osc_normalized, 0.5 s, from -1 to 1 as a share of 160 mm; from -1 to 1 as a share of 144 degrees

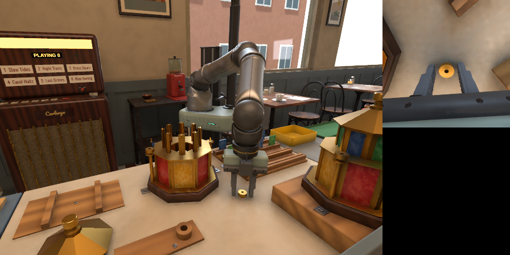R 570 385 8, 0 0 -100, -33 95 0, 36. Base. Camera 1059 485 362, -84 -45 -32, -46 89 -2

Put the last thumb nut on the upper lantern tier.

[0.000, 0.000, 0.018, 0.000, 0.000, 0.000, 1.00, 0.000, 0.000, 0.000]
